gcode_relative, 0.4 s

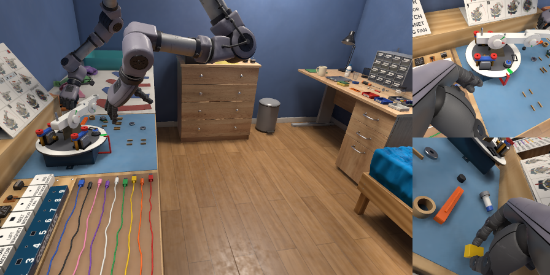R 210 -449 33, 17 -4 -99, 60 80 7, 4, tips 14 31 124, 21 58 125, 5 44 66, -12 41 58, -27 38 53. L 180 211 269, -53 -26 -81, -77 55 32, 96, tips 15 12 123, 26 -105 124, 5 -106 125, -16 -106 122, -40 -102 103. Base. Camera 514 935 568, -60 -65 -46, -75 65 5

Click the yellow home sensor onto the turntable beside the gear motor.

T1 G91 G1 X-48.3 Y32.9 Z26.0 A0.0 B0.0 C0.0 S0.0
T1 M100 (thumb) 0.6 -3.0 0.8
T1 M100 (index) 0.0 3.1 0.8
T1 M100 (middle) 0.0 1.0 -0.9
T1 M100 (ring) -0.2 2.0 -1.0
T1 M100 (little) -0.2 1.0 -0.9
